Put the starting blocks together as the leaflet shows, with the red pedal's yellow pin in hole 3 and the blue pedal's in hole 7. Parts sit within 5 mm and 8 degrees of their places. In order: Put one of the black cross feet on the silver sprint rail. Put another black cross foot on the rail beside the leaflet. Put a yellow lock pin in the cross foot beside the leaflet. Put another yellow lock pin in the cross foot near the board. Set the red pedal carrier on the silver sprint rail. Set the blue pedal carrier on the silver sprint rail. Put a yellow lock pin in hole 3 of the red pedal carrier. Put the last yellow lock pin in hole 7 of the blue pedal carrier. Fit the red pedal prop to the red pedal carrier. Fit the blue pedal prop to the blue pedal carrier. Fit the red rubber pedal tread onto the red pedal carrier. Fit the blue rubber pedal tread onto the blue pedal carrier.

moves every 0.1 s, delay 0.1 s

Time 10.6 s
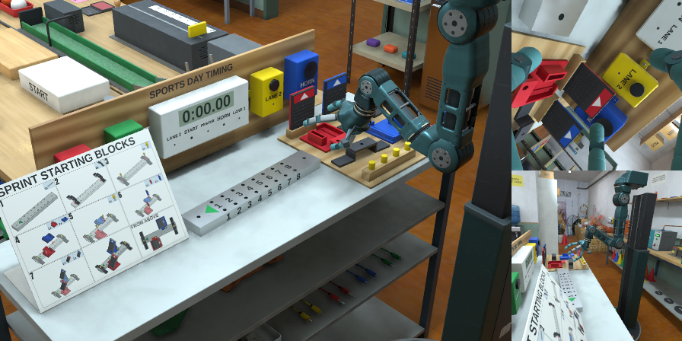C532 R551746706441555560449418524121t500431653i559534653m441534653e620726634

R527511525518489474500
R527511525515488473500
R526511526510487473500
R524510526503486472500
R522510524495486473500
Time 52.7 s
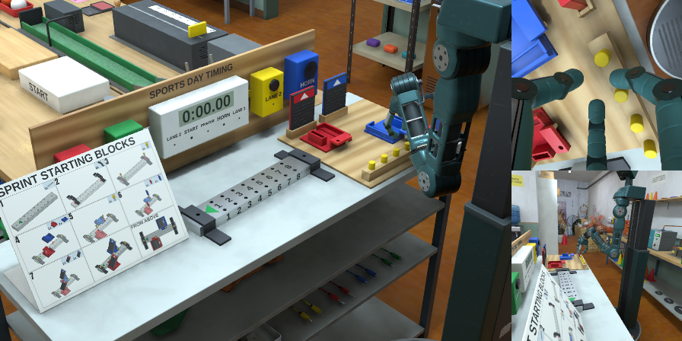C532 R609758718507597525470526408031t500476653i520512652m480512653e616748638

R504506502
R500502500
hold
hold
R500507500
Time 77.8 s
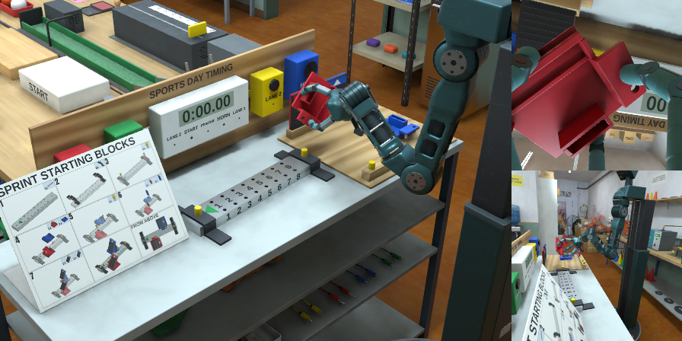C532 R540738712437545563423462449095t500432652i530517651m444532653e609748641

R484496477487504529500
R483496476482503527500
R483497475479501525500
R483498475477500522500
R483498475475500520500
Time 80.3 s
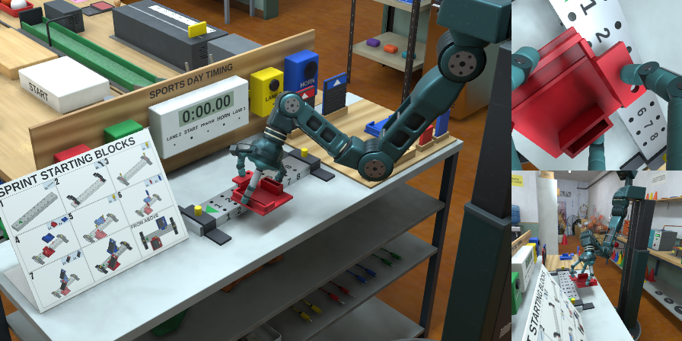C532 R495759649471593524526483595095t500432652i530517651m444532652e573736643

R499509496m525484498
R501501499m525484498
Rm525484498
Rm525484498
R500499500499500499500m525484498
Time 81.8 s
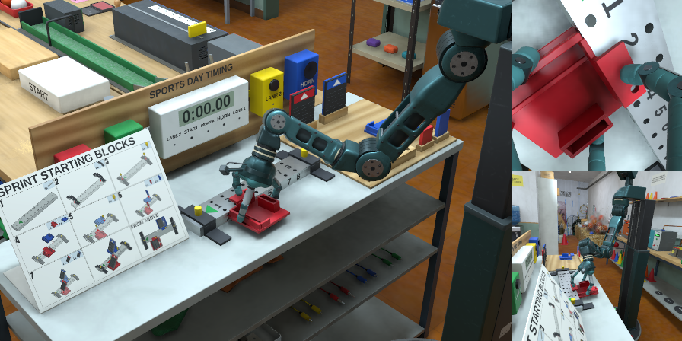C532 R494771647476594524528482594095t500432652i530517651m444533652e574737642

R501506499503500503500m525483498
R501505499503500503500m525483498
Rm525483498
Rm525483498
Rm525483498
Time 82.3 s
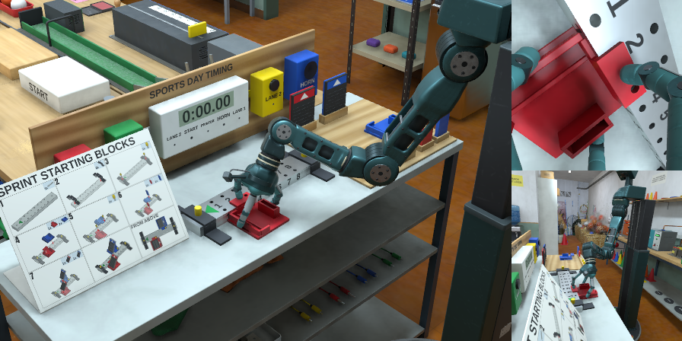C532 R494774646472591529529479594095t500432652i530517651m444533652e577738640

Rm525483498
R500501500t500516501m519487500
Rt500505501m506496501
Rt500499500m499500500
Rt500499500i501501500
Rt500498500i502501500m499500500
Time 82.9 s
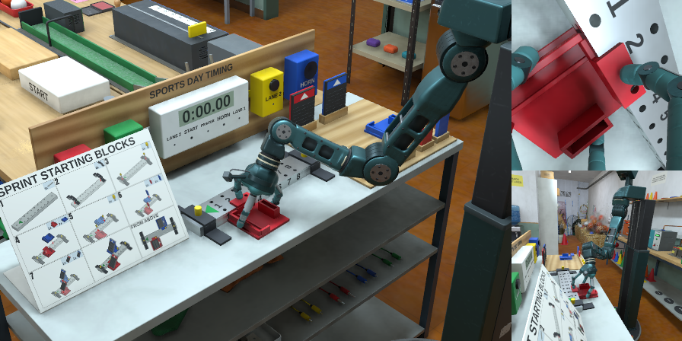C532 R494774646472592529529480594098t500430652i530517651m441534652e577738640

Rt500498500i503502500m499501500
Rt500496499i507504500m496502500
Rt500494500i517510501m490506500
Rt500492500i526515501m483510499
Rt500489500i530517501m487507499
Rt500493500i523513500m496502500
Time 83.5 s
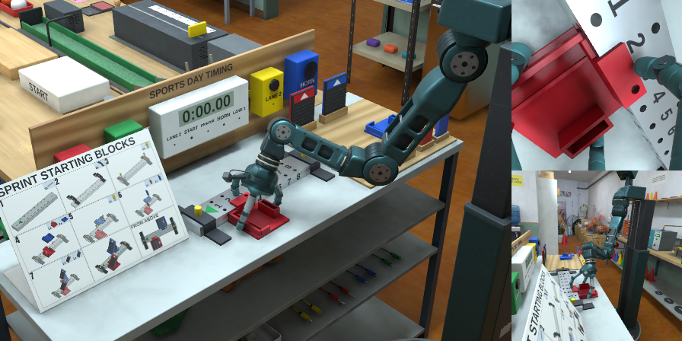C532 R494774646472592529529479594132t500421652i552530653m427542652e577738640

Rt500497501
Rt500501501
Rt500503501i502501500
R500498500t500502500
R500491500m502499501
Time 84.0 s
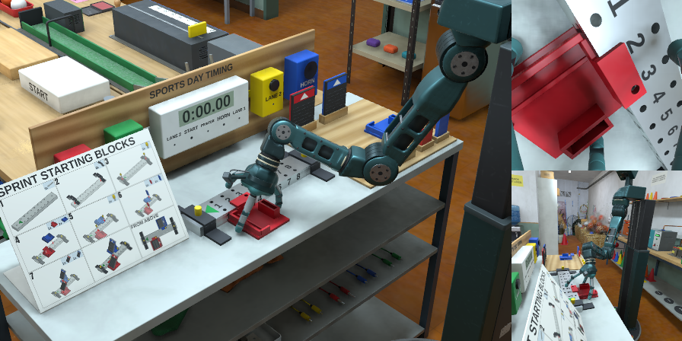C532 R494774646472592529529479594148t500418653i570541653m426542652e577738640

R500484500m503498501
R500481500m503499500
R500481501
R500488501
R500496500
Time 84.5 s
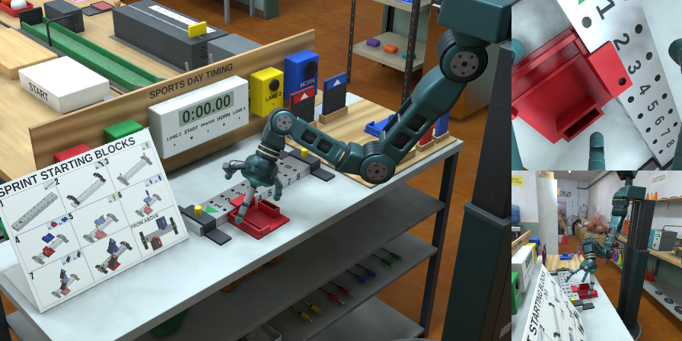C532 R494766647472592529529480594147t500418653i571541653m430541653e574737641

hold
hold
hold
R500496500e500496500
R500490500e500490500
R500483500e500483500
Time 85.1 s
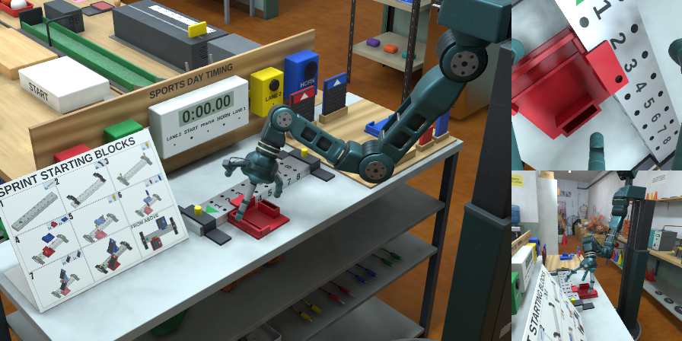C532 R494765647472592529529479594147t500418653i571541653m430541652e574736641

R500477500e499479500
R500473500e498478500
R500476500e499479500
R500480500e501480500
R500481500e501480500
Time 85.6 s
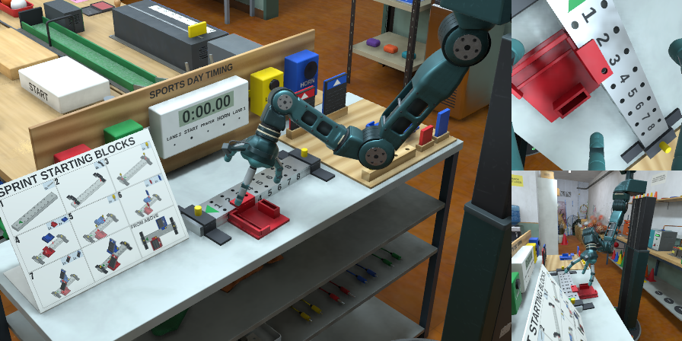C532 R494751647472592529529479594147t500418653i571541653m430541652e574723641

R500481500e501480500
R500480500e501480500
R501479500e501480500
R501479500e501480500
R500482500e501480500
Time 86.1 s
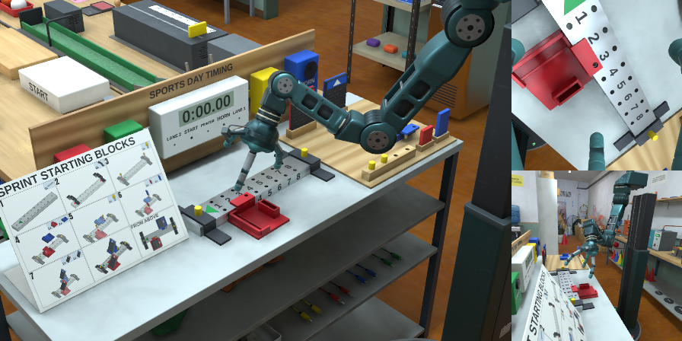C532 R494740646472592529529479594147t500418653i571541653m430541652e574712641

R500487500e503481500
R500493500
hold
hold
hold
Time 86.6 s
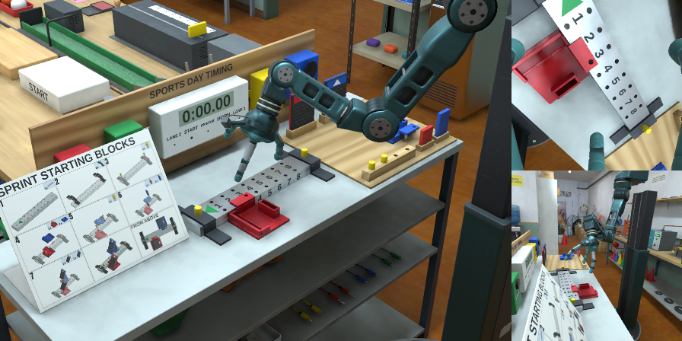C532 R494736646472592529529479594147t500418653i571541653m430541652e574707641

hold
R507501508t500504500i497498500m504498500
R515503516500500501500t500505500i496498500
R525505526499500503500t500502500i499500500m501500500
R533506534498499504500t500504501i494497502m506496502
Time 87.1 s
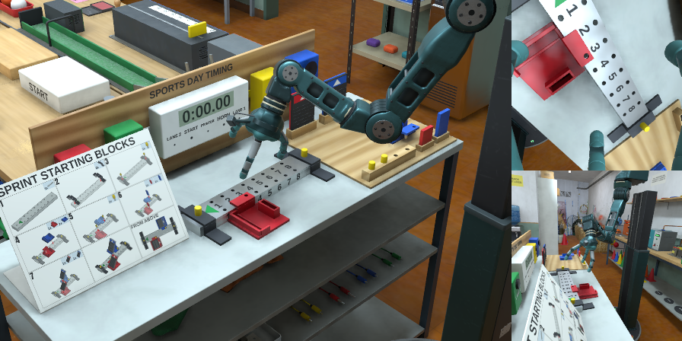C532 R500737653470591528529481594139t500422653i568539653m433539653e580710643

R537507538498499505500t500500499i499499500m501500500
R537507539498499507500t500502501i496497501m505497501
R538508538499499509500t500508502i489493502m512493502
R537508538501499509500t500499500i502501499m498501499
R537508538503500508500
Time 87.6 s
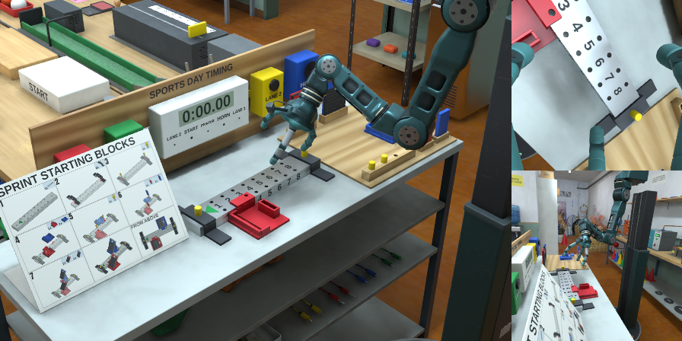C532 R520741674456586525529487595123t500428654i560534655m441534654e601716646

R537508538505501507500t500495498
R537507538507502505500t500499499
R536507537509502502500
R536508537511503500500
R536508538512504498500
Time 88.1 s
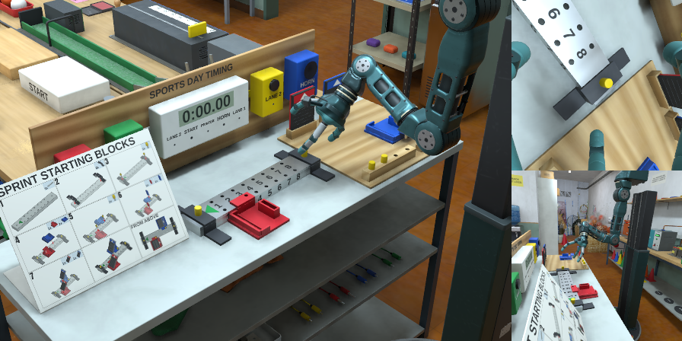C532 R538744693450579535532479592136t500423652i566538653m434538652e612718642

R536508538511505496500
R536508537510505494500
R536507538509505493500
R536507539508504493500
R536507539507504494500
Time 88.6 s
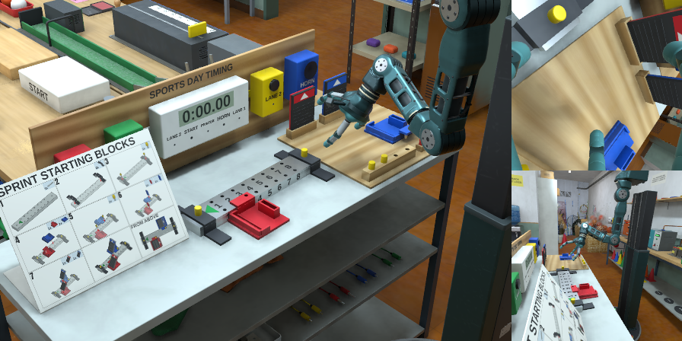C532 R561749717460574554536458583136t500424652i566538653m434538652e614718642

R536507538507504496500
R536507538507502499500
R537508538506501502500
R537508538504500505500
R537508538502499506500
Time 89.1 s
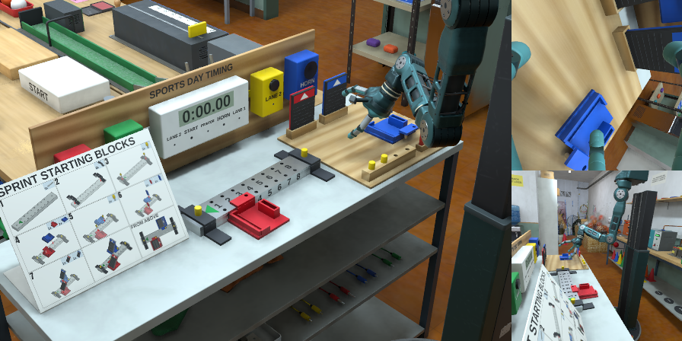C532 R581753739461567563539450577136t500424652i566538653m434538652e616717651

R537507539497498506500
R537507539492496505500
R535510537491496504500
R531513533491498502500
R522515522494499501500
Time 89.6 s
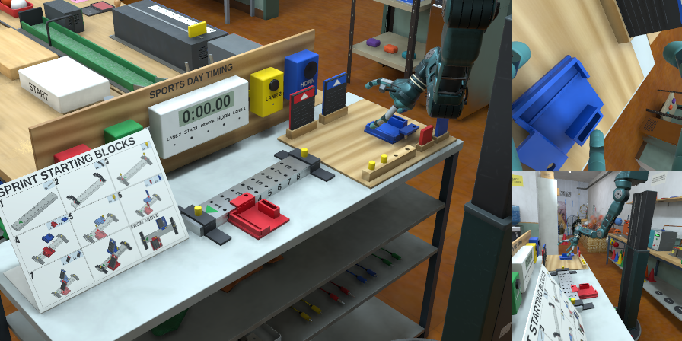C532 R600758759451570553539463584136t500424652i566538653m434538652e624707678

R512514511
R504509503
hold
hold
R500501500
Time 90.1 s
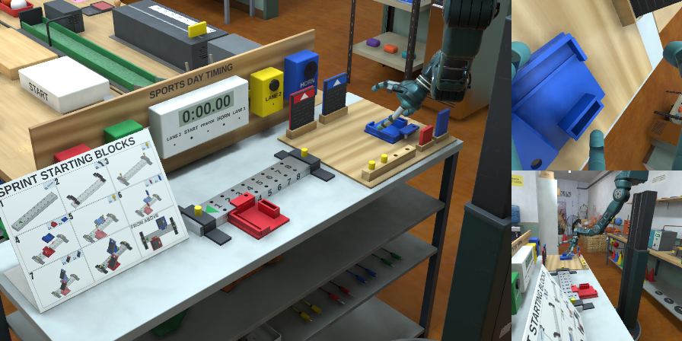C532 R603762762451570552539465585136t500424652i566538653m434538652e626703684

hold
hold
R500507500
R500514500t500505500i498499500m503499500
R500517500500500499500t500510500i493496500m507496500
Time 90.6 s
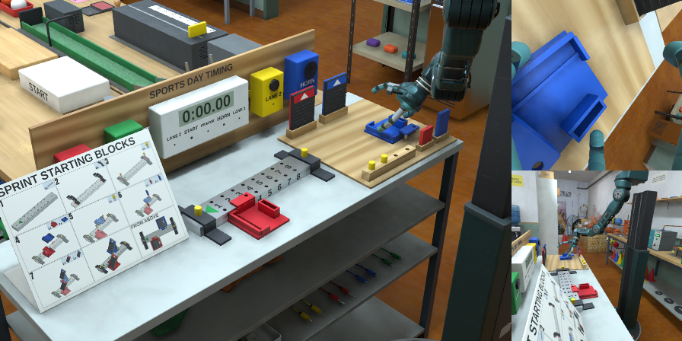C532 R604765762451570551539465585135t500425652i566538653m435538652e627703685

R500515500t500513500i490494500m510494500
R500508500i490494500m509495500
Rt500498501i498499501m503498501
R501502500t500504502i493496502m512493502
Rt500512502i485491501m521488502
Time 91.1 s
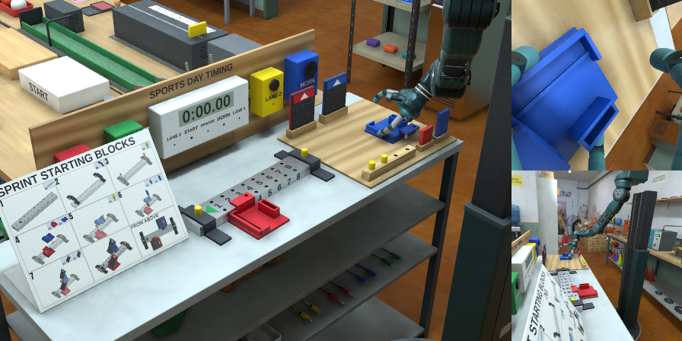C532 R604769762451571551538464585118t500430653i556532654m441534653e627702686

Rt500515501i483490500m520488501
R499502499t500521500i484491498m523486499
R500502499t500521500m523486499
Rt500520500m523486499
Rm524485499
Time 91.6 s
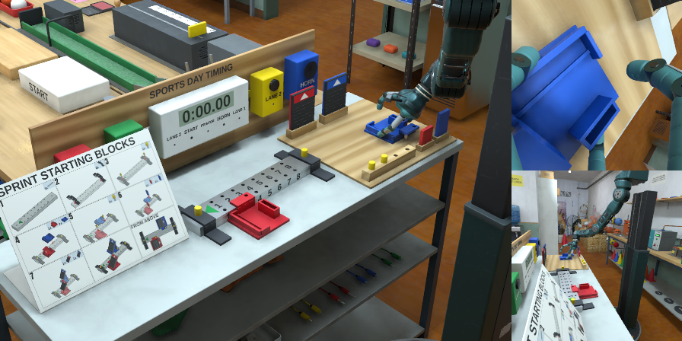C532 R604769762452571551538464585100t500432653i535520652m442533653e627702686

R500500499
R500495499
R500489500
R500482501
R500480500
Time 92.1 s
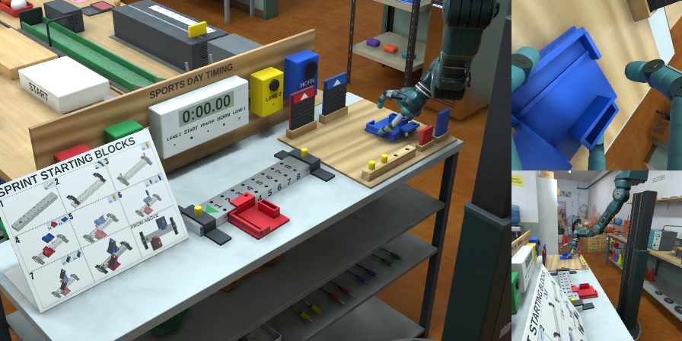C532 R604767762452571551538465585100t500432653i535520652m442533653e626703685

R500487499m524484499
R500494499m524484499
Rm524484499
Rm524484499
R500498499m524484499
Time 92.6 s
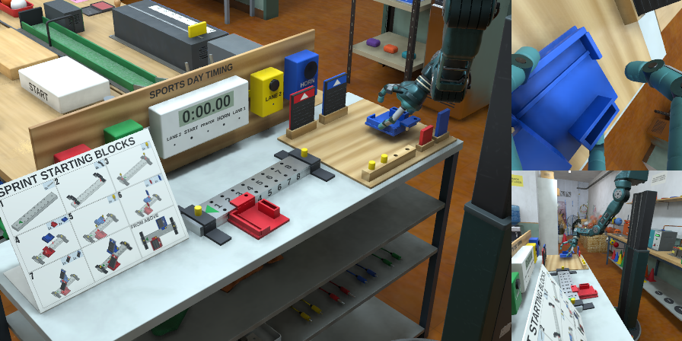C532 R604762762451571551538465585100t500432653i535520652m442534653e626704684

R495492496m524484499
R489486493501501499500m524484499
R479481489505502498500m524484499
R471479485509503498500m524484499
R464476481510504495500m524484499
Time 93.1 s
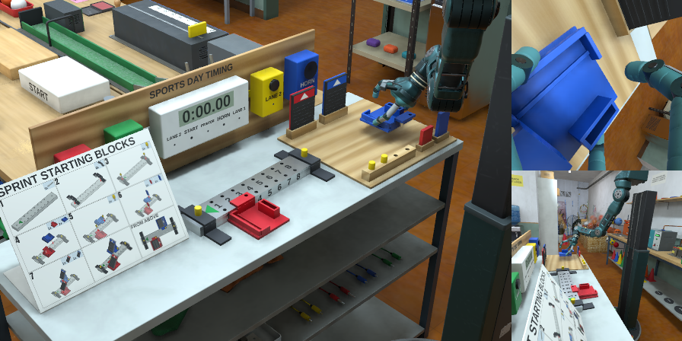C532 R595755758455568558540458581100t500432652i535520652m442534653e621710673

R459474478509504493500m524484499
R456476477506503492500m524484499
R454480478503502493500m524484499
R453485478499501495500m524484499
R453489477496500498500m524483499
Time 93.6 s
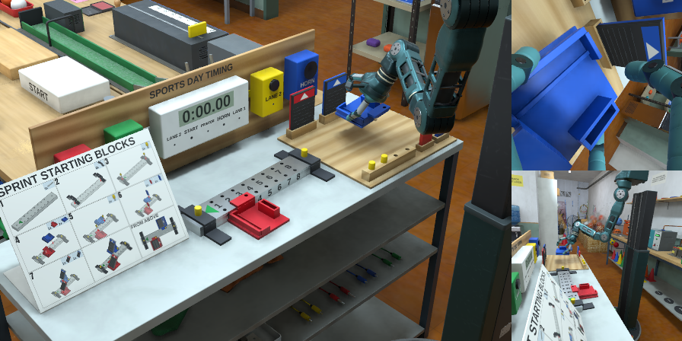C532 R571744745467568565538446575100t500432652i535520652m442534653e611715660

R453492476495498501500m524483499
R453495477494496504500m524483499
R453497477492495505500m524483499
R453498477491495504500m524483499
R452498477490496503500m524483499
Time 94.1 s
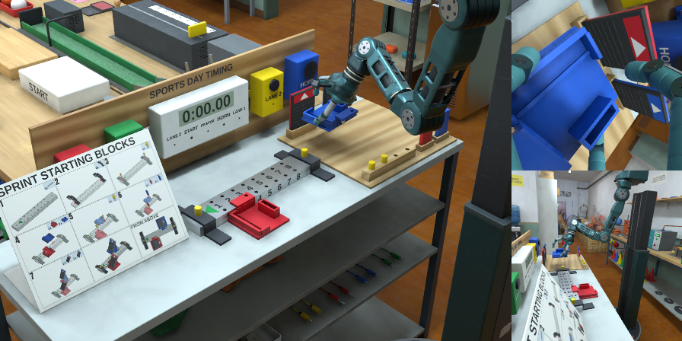C532 R545743732460574554536459584100t500432652i535520652m442534653e604714661

R452500476490496502500m524483499
R453502476492496502500m524483499
R453504476495497503500m524483499
R453507476500498504500m524483499
R455510475505499506500m524483499
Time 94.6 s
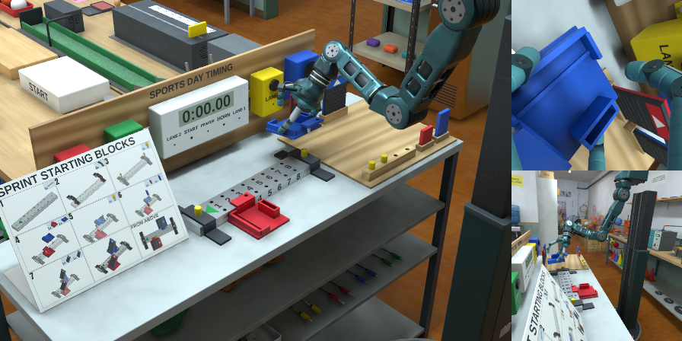C532 R518745719454577543533470589100t500432653i535520652m442534653e593711662

R456515475508499508500m524483499
R457519476510500508500m524483499
R460521479509500506500m524483499
R464522481506500503500m524483499
R475520487503500502500m524483499
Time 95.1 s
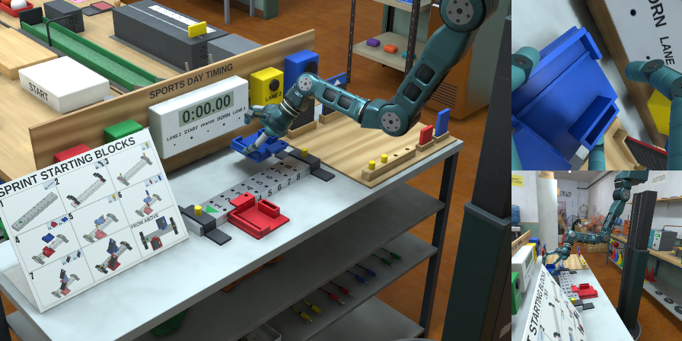C532 R494756707446565554537461584100t500432652i535520652m442534653e587711655

R487516493m524483499
R496508498m523482499
R500501500m523482499
Rm523482499
Rm523482499
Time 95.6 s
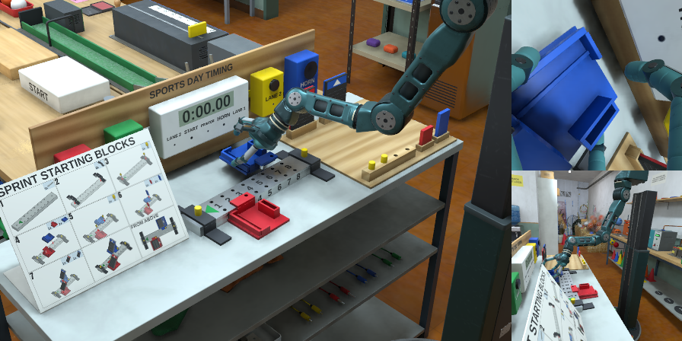C532 R490761705445564554537461584100t500432652i535520652m442534653e585710655

Rm523482499
R501502499m523482499
R502506499501499500500m523482499
R503507498m523482499
R502507498501500501500t501519500m523482499
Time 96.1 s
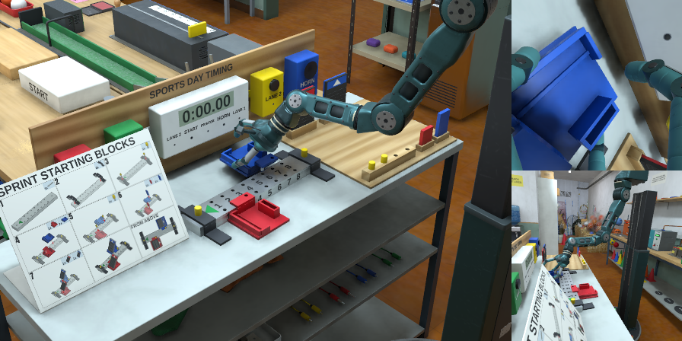C532 R491763705445563554537460584100t500432652i535520652m442534653e585710655

R501506499t501519500m523482499
R501506500m523482499
R500505501499500499500m523482499
R500505500498500498500m523482499
R499506501497500497500m523482499
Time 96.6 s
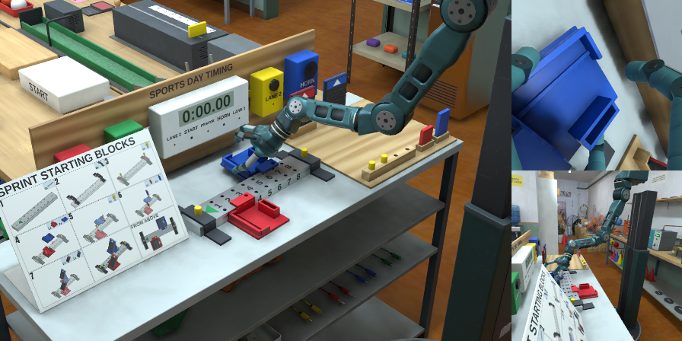C532 R491767705445564554537460584100t500432652i535520652m442534653e585710655

R499508501496500497500m523482499
R500507501497500497500m523482499
R500506501498500497500m523482499
R500502500m523482499
R501499500499500499500t501519501m523481499
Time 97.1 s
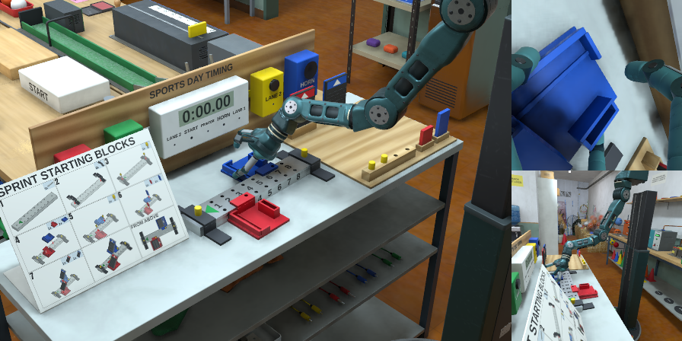C532 R490771705448569551535462586100t500432652i535520652m442534653e581708658

Rt501519501m523481499
Rt501519501m523481499
R500500500500500500500t501514501m517486500
Rt500505501m506495501
Rt500499500i501500500m499500500
R501500499500500500500t500499500i501501500
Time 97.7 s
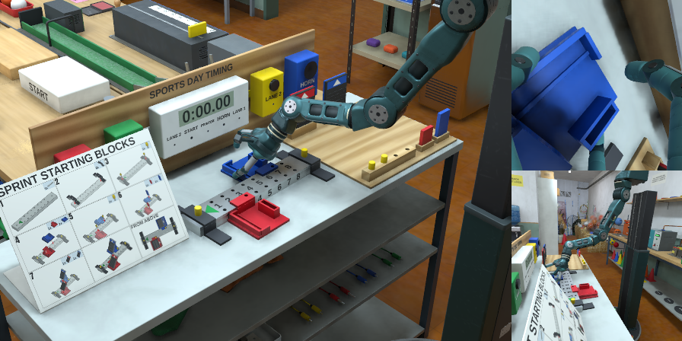C532 R490771705448569551535463586103t500430652i535520652m440535652e581707658

Rt500499500i502501500m499501500
Rt500498500i503502500m499501500
Rt500496500i507504500m496503500
Rt500493500i516509500m490506500
R500500500t500491500i524514500m489507500
Rt500489500i528516500
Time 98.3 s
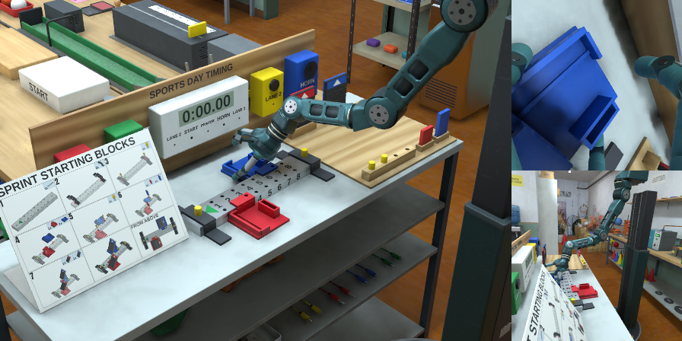C532 R491771705449569551535463586129t500422652i551529653m429541652e581707658

Rt500496501
Rt500499500
Rt500502500
hold
R500498500
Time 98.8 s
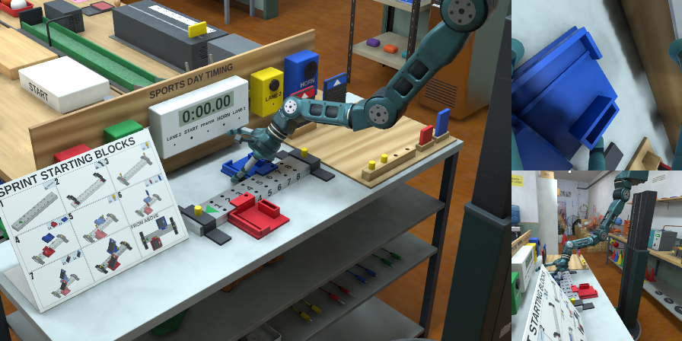C532 R491771705449569551535463586148t500418652i571541653m427542652e581707658

R501492501m501500500
R504484501t500503500i498499500m503498500
R511474502498501500500t500509500i493496500m507496500
R518468503496502499500t500512500i490494500m510494500
R526470504491504498500t500509500i491495500m510494500
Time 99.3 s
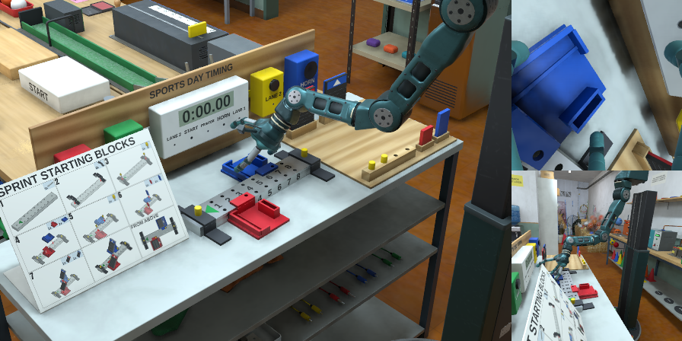C532 R495761706450571549536465587132t500427653i564537653m434538653e586710657

R531474505486506498500t500506500i491495500m510494500
R533480505484508498500t500504500i491495500m510494500
R533485504485510498500t500505500i491495500m510494500
R536490503485511498500t500506500i491495500m510494500
R540492503486512499500t500507500i490494500m510494500
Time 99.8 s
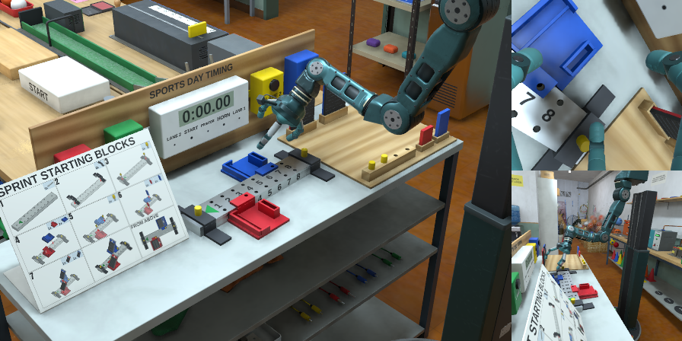C532 R514751707459584535549488586103t500436653i550529653m450529653e594712658

R544495503488514501500t500508500i490494500m510494500
R548497502491515501500t500508500i490494500m510494500
R550498500493516501500t500509500i490494500m510494500
R550500499494517500500t500508500i489494500m511494500
R550501498495518500500t500510500i489494500m511494500
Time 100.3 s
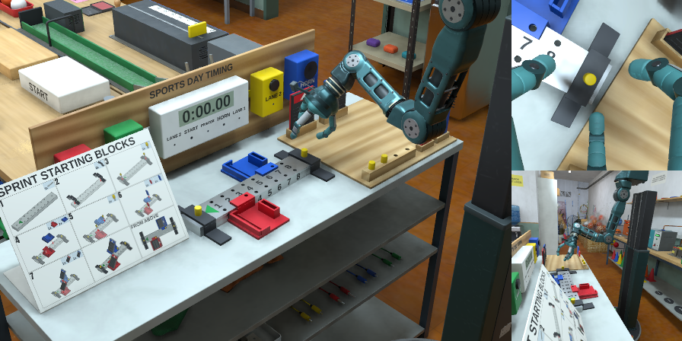C532 R541749708467589530572503569070t500450653i535520653m465520653e608717650

R550502498496518499500t500512500i489494500m511494500
R548503497497518497500t500512500i490494500m510494500
R545504496496517494500t500512500i495497500m505497500
R541505495496516492500t500513500i496498500m504498500
R538505495496515491500t500506500i498499499m502499499
